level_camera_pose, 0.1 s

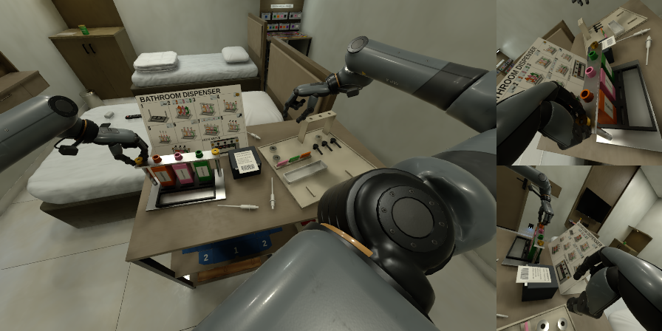R 161 322 530, -33 94 -6, -89 -29 35, 19, tips 17 22 124, 26 72 125, 6 44 75, -13 40 67. L -378 405 393, 0 100 0, -73 0 -69, 16, tips 21 -31 123, 25 -67 125, 6 -60 124, -14 -42 56. Base. Head -38 48. Camera 563, 0 74 67, 100 0 0
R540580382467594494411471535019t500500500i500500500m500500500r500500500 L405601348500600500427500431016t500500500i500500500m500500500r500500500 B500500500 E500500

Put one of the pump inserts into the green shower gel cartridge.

Rm500501499 L406601348500600500412500452000t500471487i498520493m500511495
